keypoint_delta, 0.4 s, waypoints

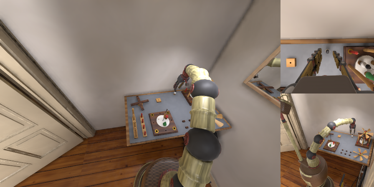R 407 698 758, -4 97 24, 98 0 18, 43. Base. Camera 825, 0 72 69, 100 0 0

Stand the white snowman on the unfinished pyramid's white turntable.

R501517504502499504502499501 B500500500
